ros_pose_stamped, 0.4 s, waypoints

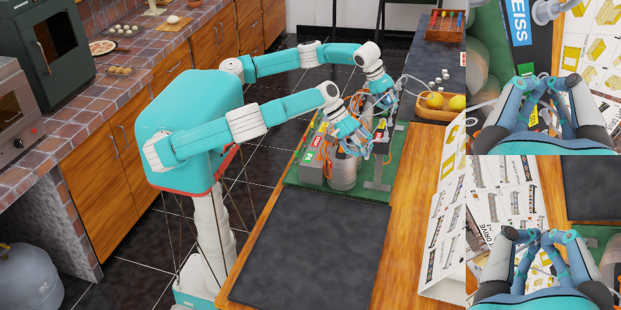R 608 -47 258, 62 -20 -76, -30 83 -47, 5, tips 0 -14 121, 5 0 117, 0 4 116, -14 0 122. L 643 289 229, 44 1 -90, 64 70 32, 1, tips 0 8 119, 3 0 117, 0 -6 117, -18 0 123. Base. Camera 773 -1221 1138, -37 72 -59, 92 38 -11
right_pose: {position: {x: 0.6083, y: -0.0472, z: 0.2580}, orientation: {x: -0.225, y: 0.910, z: -0.183, w: 0.297}}
right_gripper: {position: 0.0053}
right_thumb: {thumb_x: 0.0000, thumb_y: -0.0143, thumb_z: 0.1210}
right_index: {index_x: 0.0052, index_y: 0.0000, index_z: 0.1167}
right_middle: {middle_x: 0.0000, middle_y: 0.0044, middle_z: 0.1161}
right_ring: {ring_x: -0.0142, ring_y: 0.0000, ring_z: 0.1216}
left_pose: {position: {x: 0.6426, y: 0.2887, z: 0.2287}, orientation: {x: 0.376, y: 0.899, z: 0.094, w: 0.206}}
left_gripper: {position: 0.0012}
left_thumb: {thumb_x: 0.0000, thumb_y: 0.0085, thumb_z: 0.1195}
left_index: {index_x: 0.0025, index_y: 0.0000, index_z: 0.1166}
left_middle: {middle_x: 0.0000, middle_y: -0.0061, middle_z: 0.1173}
left_ring: {ring_x: -0.0180, ring_y: 0.0000, ring_z: 0.1231}
base: {forward: 0.0000, left: 0.0000, turn_left: 0.000}

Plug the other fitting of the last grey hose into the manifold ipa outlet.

right_pose: {position: {x: 0.6101, y: -0.0467, z: 0.2571}, orientation: {x: -0.226, y: 0.910, z: -0.183, w: 0.296}}
right_gripper: {position: 0.0000}
right_thumb: {thumb_x: 0.0020, thumb_y: 0.0106, thumb_z: 0.1030}
right_index: {index_x: -0.0159, index_y: 0.0000, index_z: 0.0995}
right_middle: {middle_x: 0.0000, middle_y: -0.0157, middle_z: 0.0990}
right_ring: {ring_x: 0.0148, ring_y: -0.0080, ring_z: 0.0996}
left_pose: {position: {x: 0.6453, y: 0.2871, z: 0.2035}, orientation: {x: 0.378, y: 0.900, z: 0.090, w: 0.196}}
left_gripper: {position: 0.0000}
left_thumb: {thumb_x: 0.0000, thumb_y: -0.0192, thumb_z: 0.0946}
left_index: {index_x: -0.0271, index_y: 0.0000, index_z: 0.0828}
left_middle: {middle_x: 0.0000, middle_y: 0.0280, middle_z: 0.0815}
left_ring: {ring_x: 0.0273, ring_y: 0.0000, ring_z: 0.0753}
base: {forward: 0.0000, left: 0.0000, turn_left: -0.001}
